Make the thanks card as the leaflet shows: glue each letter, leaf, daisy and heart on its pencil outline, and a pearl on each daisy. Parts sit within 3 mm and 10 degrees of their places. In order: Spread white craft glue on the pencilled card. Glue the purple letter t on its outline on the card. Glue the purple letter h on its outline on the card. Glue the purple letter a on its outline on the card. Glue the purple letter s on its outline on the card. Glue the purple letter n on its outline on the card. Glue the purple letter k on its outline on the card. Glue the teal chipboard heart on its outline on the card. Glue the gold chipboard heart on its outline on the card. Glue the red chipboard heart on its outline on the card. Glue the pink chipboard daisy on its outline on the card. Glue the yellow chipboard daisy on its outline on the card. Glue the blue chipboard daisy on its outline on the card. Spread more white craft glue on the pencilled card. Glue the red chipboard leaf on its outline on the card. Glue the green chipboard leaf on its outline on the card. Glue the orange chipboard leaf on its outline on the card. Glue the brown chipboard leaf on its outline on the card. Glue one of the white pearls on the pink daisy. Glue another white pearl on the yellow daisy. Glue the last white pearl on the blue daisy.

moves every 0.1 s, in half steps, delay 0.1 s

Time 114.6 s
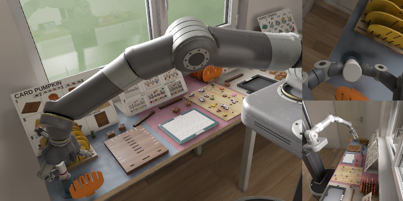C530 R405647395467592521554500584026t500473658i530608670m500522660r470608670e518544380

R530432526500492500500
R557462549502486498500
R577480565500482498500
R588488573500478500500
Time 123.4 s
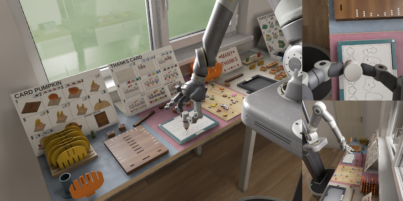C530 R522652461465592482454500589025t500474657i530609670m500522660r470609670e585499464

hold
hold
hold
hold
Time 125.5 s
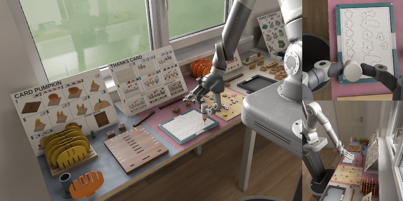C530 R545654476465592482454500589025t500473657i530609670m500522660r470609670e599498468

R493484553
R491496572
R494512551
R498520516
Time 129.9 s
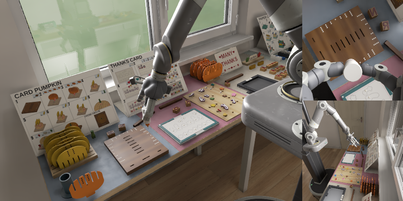C530 R477637451461592500501500600025t500473657i530609670m500522660r470609670e560493434

R425498435500518500500e448516428
R421498435500518502500e450520424
R419498432500518502500e452524422
R416498428500520500500e454530421
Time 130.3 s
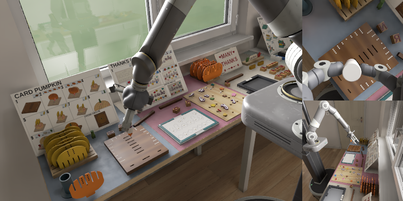C530 R462637438462592504513500599025t500473658i530609670m500522659r470609670e549496419

R412500427502522500500e453540413
R405500423502524500500e452548405
R403500418500524502500e453558401
R401500418500522502500e456568405
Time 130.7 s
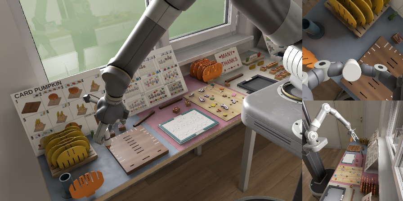C530 R439637420464593511531500595025t500473658i530609670m500521659r470609670e538505401

R403498418502522502500e459576413
R405498419502522502500
R412500427500520502500
R426500441500516502500
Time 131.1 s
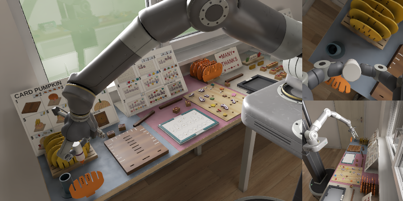C530 R418637402467593518547500588025t500473658i530609670m500521659r470609670e528522382

R444498457500512502500
R464498470500508502500
hold
R496498499
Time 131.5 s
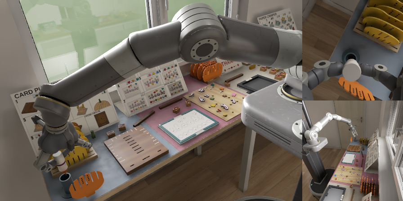C530 R407637393468592521554499584025t500473658i530609670m500521659r470609670e522537376

hold
hold
R495512505
R491524509500500502500
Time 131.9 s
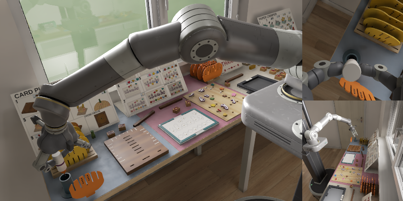C530 R407637393468592521554500584025t500473658i530609670m500521659r470609670e522537376

R493540509
R497548504
R500552502
R502546500
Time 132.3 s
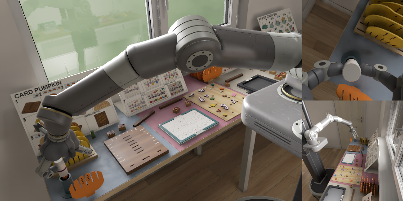C530 R405646395467592521554500584025t500473658i530609670m500521659r470609670e519543377

R502534500m500496498
R502522500
R500510500
R500502500
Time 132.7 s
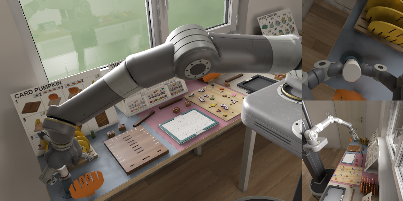C530 R406653395467592521554500584025t500473658i530609670m500522659r470609670e518548377

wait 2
Rt500502499i500501499m500498499r500501499
Rt500500499i500501500m500499500r500501500
Rt500498500m500501500
Rt500497500i500501499m500503500r500501499
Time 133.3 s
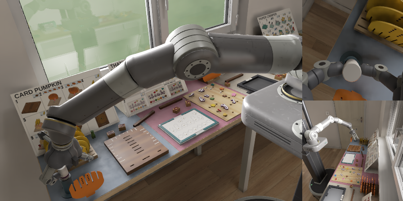C530 R406653395467592521554500584026t500473658i530608671m500522659r470608671e518548377

Rt500496500m500504500
Rt500495501i500504497m500506500r500504497
R500500500t500497500i500510493r500510493
Rt500499500i500513490r500513490
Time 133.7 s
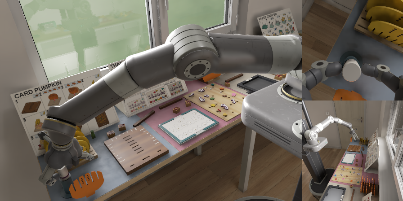C530 R406653395467592521554500584033t500469658i530609669m500526660r470609669e518548377

Ri500511491r500511491
Ri500507494r500507494
R500488500
R500470500
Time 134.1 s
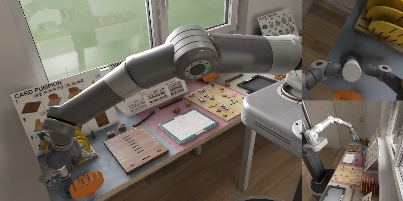C530 R406653395467592521554500584038t500468658i530620661m500529660r470620661e518548377

R511454507i500503497r500503497
R529448519500498498500
R551456538499498496500t500506500m500496501
R580478558497498494500
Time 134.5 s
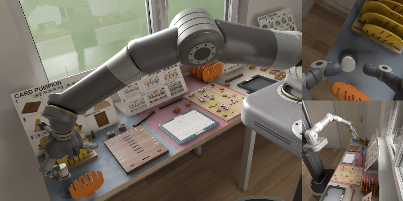C530 R408645396467592521554500584038t500468658i530623659m500529660r470623659e521539377

R600494572497496494500m500495500
R606498575497494492500t500503500m500495500
R608498575499494492500t500502500m500496500
R607500577499494492500t500502500m500497500
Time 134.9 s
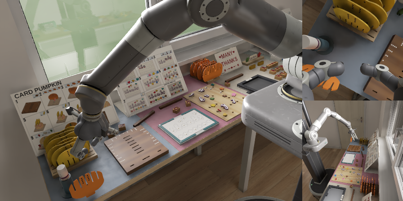C530 R432642413470594518550500587026t500473658i530621660m500523660r470621660e529520384

R606500575497492490500t500503500
R607500577497488490500t500500499i500503497m500497499r500503497
R607500577499486492500t500502500m500499500
R609500577499484492500t500501499m500497499
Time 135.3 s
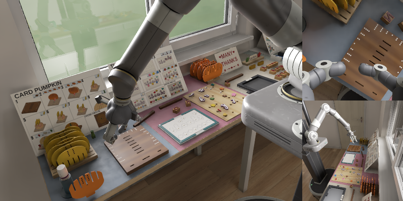C530 R455642429473595514543498590022t500475658i530621660m500520660r470621660e537506397

R606500575499482490500t500502500i500504496m500501500r500504496
R604500573497480490500i500503497r500503497
R602500574497476492500
R604498575499472492500r500503497e552474574
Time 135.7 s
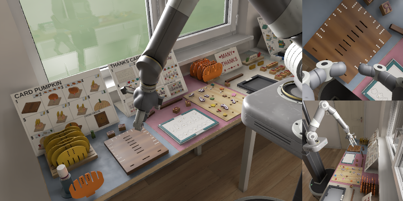C530 R476642444476597510531497595020t500476658i530620661m500520660r470620661e548496414

R606498575499470492500i500503497r500503497e550478558
R602500572499468492500r500503497e545484551
R598502570501464492500i500503497r500506494e542488547
R595502568501462492500i500507494r500507494e545490549
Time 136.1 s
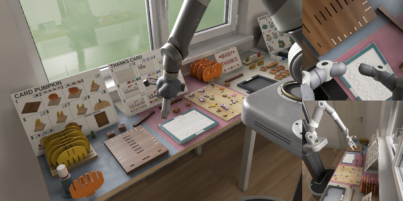C530 R502642461480598505504496600021t500477658i530618663m500521660r470618663e559491428

R593500567501462494500
R593498569501458494500r500503497
R597500568503454494500r500503497
R600500570503452494500i500501499r500502498
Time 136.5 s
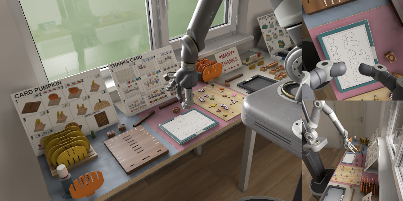C530 R523642476483599500473495596021t500477658i530624657m500521660r470622660e571489440

R604500573503446494500
R607500577503442494500r500505496
R607500577505440493500
R606500575505436495500
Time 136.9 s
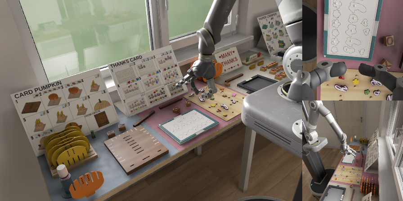C530 R547642493488599497435494576021t500477658i530625657m500521660r470623658e584489451

R606502573506434497500r500501499
R608504575508434497500
R606506575508432497500
R602520572506432497500
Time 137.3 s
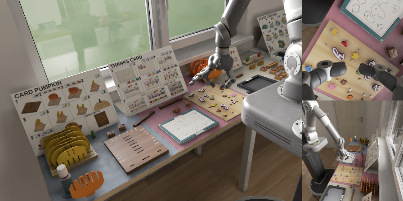C530 R571642509491600497406493534021t500477658i530625657m500521660r470625657e599492459

R600538570506434499500
R584560560506446501500
R560580543506460499500
R533580524504476499500
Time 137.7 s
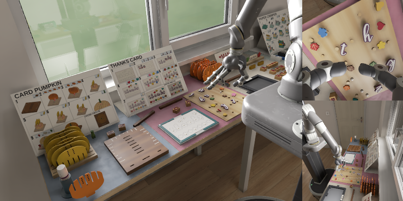C530 R591653523492600497401492489021t500477658i530625657m500521660r470625657e614500471

R513566510502490500500
R504542501
hold
hold
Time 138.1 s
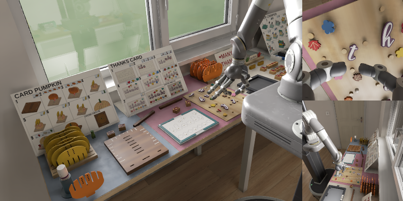C530 R594665525493600497402492481021t500477658i530625657m500521660r470625657e617511480

R500498500502500500500
R500500500
hold
R498506500
R498518500
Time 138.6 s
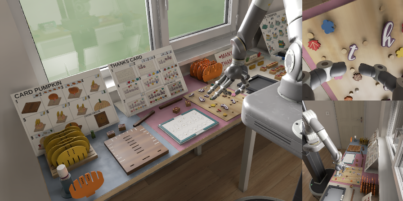C530 R594665525493600498402493481021t500477658i530625657m500521660r470625657e617511480

R498528500502498500500
R498534500
R500530500
R500524500
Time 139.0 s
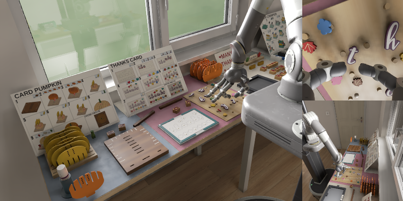C530 R593670525493600499402493480021t500477658i530625657m500521660r470625657e616514483

R500512498
R500504498
hold
Rt500505500m500495500
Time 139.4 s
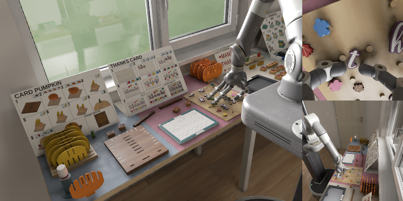C530 R594674525493600499402493480021t500477658i530625657m500521660r470625657e615517485

hold
hold
Rt500504500m500495500
Rt500503500m500495500
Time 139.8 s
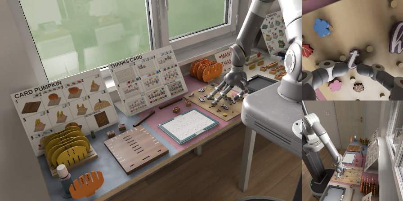C530 R594674525493600499402493480013t500481658i530625657m500517660r470625657e615517485

Rt500499500i500499501m500498499r500499501
Rt500501498i500496504m500495497r500495504
Ri500493506r500493506
Rt500503498i500492507m500494497r500493506
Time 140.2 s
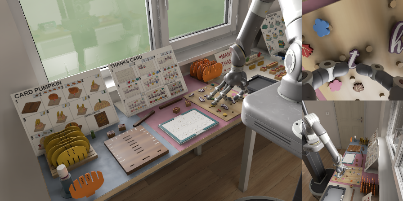C530 R593674525493600499402493480012t500481658i530624658m500516660r470624658e615517485

Ri500492506r500492506
Ri500492506r500492506
Rr500492506
Ri500493505r500492505
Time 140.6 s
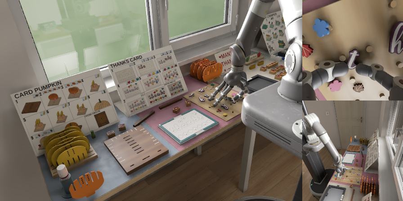C530 R593674525493600499402493480012t500480658i530615665m500516660r470614665e615517485

R500498500
R500486500
R500470500500502500500t500503499i500497502m500495498r500496502
R485450490500514500500r500496502
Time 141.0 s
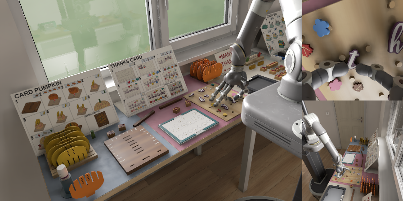C530 R593673525493600499402493480012t500480658i530610669m500516660r470606670e616516484

R467438476500530500500
R440450455500550498500r500499500
R418472440500568498500
R409488437498574500500
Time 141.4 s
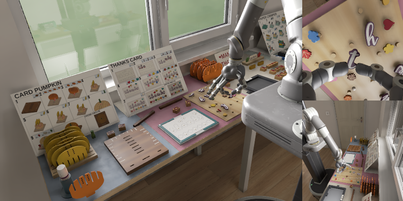C530 R586661520493600501400493503012t500480658i530609669m500515660r470603672e609505476

R416496440498570500500
R422500441500566500500m500496498r500502500
R420500444500564500500
R422500443498564498500
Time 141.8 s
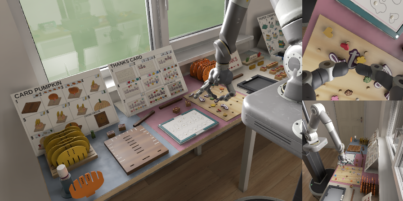C530 R569660508494600504413493549012t500480658i530609669m500515660r470603672e588500468

R424498445498564498500
R425498447500562500500r500500499e422498445
R424500445500562500500e433500448
R424500445500562500500e437504448
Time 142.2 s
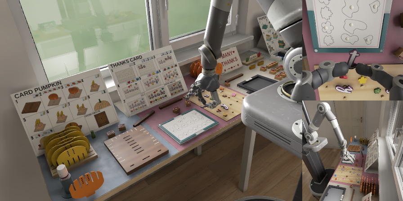C530 R550660494497600506453494588012t500480658i530609669m500515660r470605672e568499456

R422500445500564500500e438506443
R420500444500566500500e440508439
R420502444500566500500e437512431
R420502442500566500500e434518424
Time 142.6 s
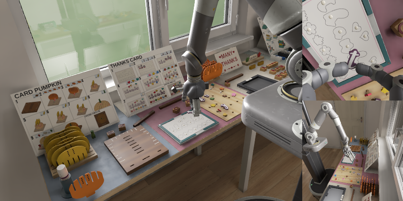C530 R533660482500600506500494600012t500480658i530609669m500515660r470605671e555501444

R420508444500566500500
R427524447500562500500
R440538457500552500500
R464544474500530502500
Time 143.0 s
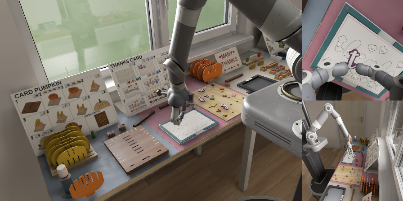C530 R516662470503600505549494587012t500480658i530609669m500515660r470605670e540506428

R487538490500510502500
R498520498
hold
hold
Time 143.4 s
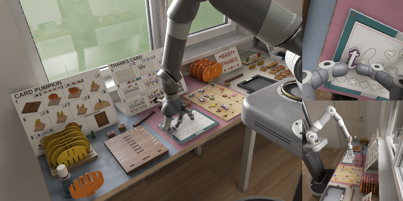C530 R511670467504600505561494579012t500480658i530609669m500515660r470605670e533513426

hold
R502506502500502500500i500501499
R502512502500504500500r500502500
R500512500t500502499i500502498m500497499r500503499
